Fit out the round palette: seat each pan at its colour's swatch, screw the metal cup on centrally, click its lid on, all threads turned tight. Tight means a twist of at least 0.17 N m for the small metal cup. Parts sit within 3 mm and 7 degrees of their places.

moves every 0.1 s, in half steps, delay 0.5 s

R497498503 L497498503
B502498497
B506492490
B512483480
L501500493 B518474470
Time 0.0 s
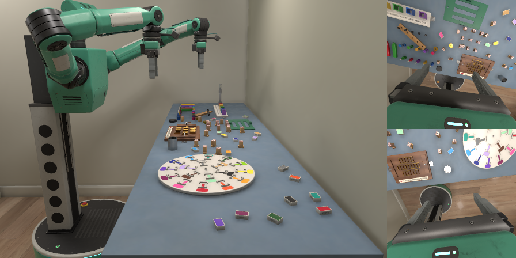C515 R461523530500600500505500400110e396483466 L509520643500600500504500400110e446479711

B524466462
R499502492 B528460454
B531455448
B534451442
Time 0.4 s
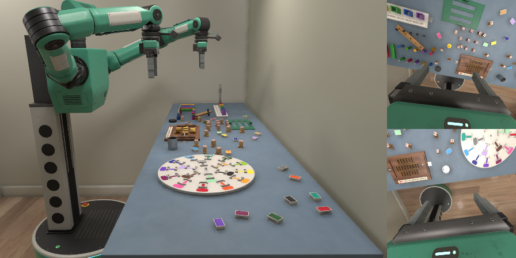C515 R461523527500600499503499400110e395483464 L511520639500600499502499400110e448479708

B536448439
B536446437
B536445437
B536447439
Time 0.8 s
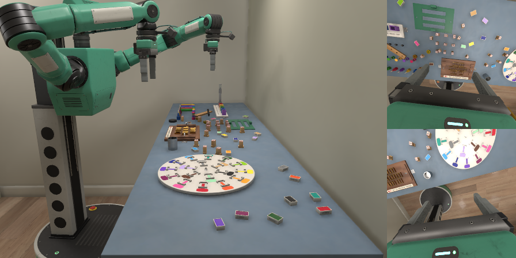C515 R461524496500600500490500401110e388483445 L525520601500600500489500401110e469479682

B534451443
B531454447
B527460453
B523467460
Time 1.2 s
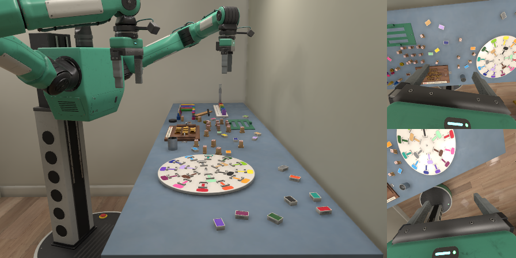C515 R450524447500600500469500405110e366483411 L535520536500600500468500405110e500479622

B519474469
B513482479
B507491489
hold
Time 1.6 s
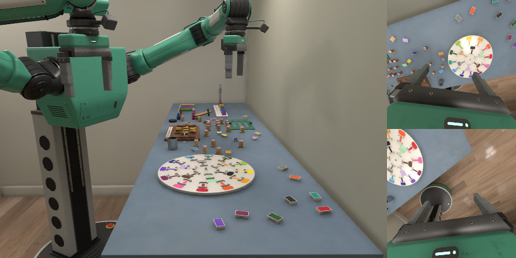C515 R437524415500600500455500411110e350483394 L534520490500600500455500411110e511479586

hold
hold
hold
hold
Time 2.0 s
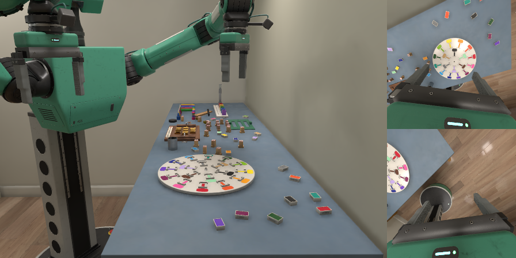C515 R427524398500600500448500415110e337483383 L530520464500600500447500415110e516479558

hold
hold
hold
L501502517500500500460
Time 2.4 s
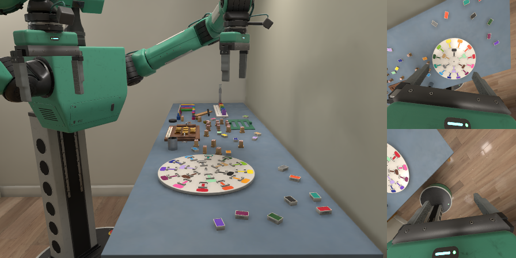C515 R427523399500600500448500415110e337483382 L530520465500600500447500415110e516479556

L505508531500502500460
L509514553500502500460
L515518574500502500460
L521524595499502502475e517516587
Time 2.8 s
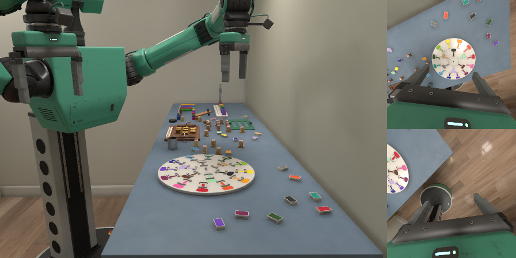C515 R427524398500600500448500415110e337483382 L530520464500600500447500415110e516479556

L522528609499502502500e514518600
L524530616500504500500e508524603
L525532617e504530602
R499498502 L525532617502504501500e497532604
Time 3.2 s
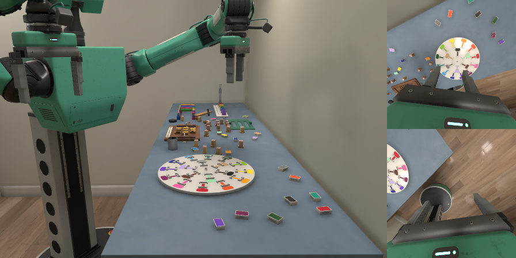C515 R427524398500600500448500415110e337483382 L532522473501600500446500416044e518480563

L524532619502504501500e491534601
L524532619500504500500e484534600
L524532616500504500500e477534599
L524530616e474536591
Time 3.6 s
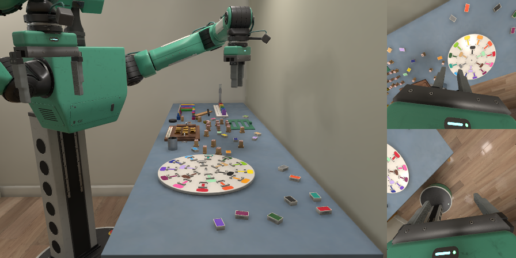C515 R427523398500600500448500415110e337484382 L538530500501600499444500417030e521486591

L524530616502502501500e468536589
L524532616502504501500e463538585
L524532616500504500500e459538581
L524530616500504500500
